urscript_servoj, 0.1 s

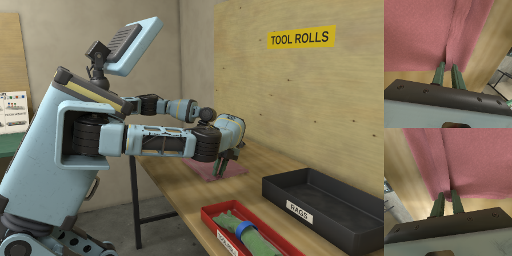R joints 111 14 -83 63 94 -103 -40, 554 -94 20, -35 0 -94, 94 0 -35, 18. L joints 117 21 -94 65 103 -98 -46, 557 150 21, -36 1 -93, -93 1 36, 18. Torso joints 349. Base. Camera 11 -1136 501, 37 90 -24, 92 -39 -2
servoj([1.9335, 0.2461, -1.4467, 1.0987, 1.6490, -1.7898, -0.6978]) # right
rq_move(213) # right
servoj([2.0392, 0.3639, -1.6492, 1.1428, 1.8052, -1.7150, -0.8000]) # left
rq_move(213) # left
set_torso([0.349])
set_base([0.000, 0.000, 0.0000])

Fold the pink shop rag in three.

servoj([1.9355, 0.2967, -1.4465, 1.2227, 1.5869, -1.7200, -0.6397]) # right
rq_move(199) # right
servoj([2.0507, 0.4141, -1.6463, 1.2617, 1.7411, -1.6348, -0.7394]) # left
rq_move(199) # left
set_base([0.000, 0.000, 0.0001])
